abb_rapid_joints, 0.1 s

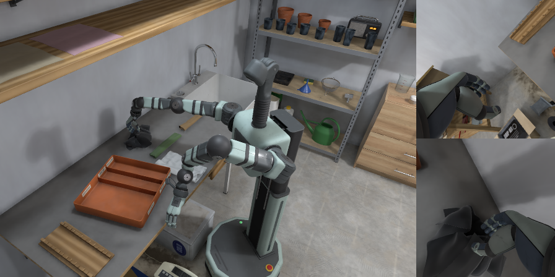R joints 92 47 31 17 41 -44 -48, 508 -638 932, -23 21 -95, 72 -62 -31, 34, tips 13 16 105, 18 63 105, 3 63 105, -10 64 102. L joints 123 -9 41 101 70 -1 55, 512 117 978, 7 10 -99, -69 -71 -12, 40, tips 12 -13 105, 18 -65 105, 3 -65 106, -11 -66 102. Torso joints 784. Base. Camera 712 861 2039, -34 -71 -62, -91 41 3
T_ROB_R: MoveAbsJ [92.0,46.5,31.2,17.4,41.5,-44.3,-47.7], vmax, fine, tool0;
T_ROB_R: g_MoveTo 33.7;
T_ROB_R: Set_thumb [12.5,16.3,104.5];
T_ROB_R: Set_index [17.5,62.6,105.1];
T_ROB_R: Set_middle [3.1,62.6,105.3];
T_ROB_R: Set_ring [-10.1,63.5,102.4];
T_ROB_L: MoveAbsJ [123.4,-9.1,40.9,101.1,70.4,-1.0,54.9], vmax, fine, tool0;
T_ROB_L: g_MoveTo 39.5;
T_ROB_L: Set_thumb [12.2,-13.1,104.5];
T_ROB_L: Set_index [17.6,-65.3,105.4];
T_ROB_L: Set_middle [2.9,-65.2,105.7];
T_ROB_L: Set_ring [-10.9,-66.0,102.0];
Set_torso [783.5];
Set_base [0.0,0.0,0.0];

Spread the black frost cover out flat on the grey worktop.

T_ROB_R: MoveAbsJ [91.4,46.7,31.4,17.5,40.9,-44.2,-47.4], vmax, fine, tool0;
T_ROB_R: g_MoveTo 33.9;
T_ROB_R: Set_thumb [12.7,16.2,104.6];
T_ROB_R: Set_index [17.5,62.7,105.1];
T_ROB_R: Set_middle [3.0,62.6,105.3];
T_ROB_R: Set_ring [-10.2,63.7,102.4];
T_ROB_L: g_MoveTo 39.9;
T_ROB_L: Set_thumb [12.4,-12.8,104.6];
T_ROB_L: Set_index [17.6,-64.9,105.4];
T_ROB_L: Set_middle [3.0,-65.3,105.6];
T_ROB_L: Set_ring [-10.9,-66.2,102.0];
Set_base [0.1,0.0,0.0];
